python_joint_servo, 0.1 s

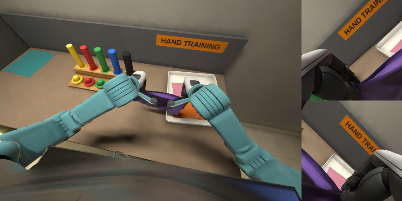R joints 29 17 -46 133 -7 -104 47, 425 -89 1007, 21 0 -98, 98 0 21, 0, tips 14 32 124, 21 45 124, 5 44 124. L joints 34 22 -51 133 -2 -104 53, 426 96 1007, 20 0 -98, -98 1 -20, 2, tips 14 -40 124, 21 -54 125, 4 -59 124. Torso joints 370. Base. Head 9 57. Camera 117 10 1412, 53 8 -84, 15 -99 0
right.servo_j([0.506, 0.294, -0.807, 2.318, -0.120, -1.813, 0.814])
right.gripper.move(0.000)
right.move_thumb(0.014, 0.032, 0.124)
right.move_index(0.021, 0.045, 0.124)
right.move_middle(0.005, 0.044, 0.124)
left.servo_j([0.594, 0.390, -0.883, 2.327, -0.028, -1.817, 0.929])
left.gripper.move(0.002)
left.move_thumb(0.014, -0.040, 0.124)
left.move_index(0.021, -0.054, 0.125)
left.move_middle(0.004, -0.059, 0.124)
torso.move(0.370)
base.move(0.000, 0.000, 0.000)
head.move(0.149, 1.001)

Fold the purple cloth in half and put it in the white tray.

right.servo_j([0.508, 0.291, -0.811, 2.317, -0.123, -1.816, 0.814])
right.move_thumb(0.016, 0.039, 0.122)
right.move_index(0.020, 0.041, 0.122)
right.move_middle(0.005, 0.043, 0.123)
left.servo_j([0.591, 0.394, -0.880, 2.331, -0.025, -1.815, 0.929])
left.gripper.move(0.000)
left.move_thumb(0.016, -0.047, 0.122)
left.move_index(0.020, -0.049, 0.123)
left.move_middle(0.004, -0.058, 0.124)
base.move(0.004, -0.041, 0.002)
head.move(0.147, 1.001)
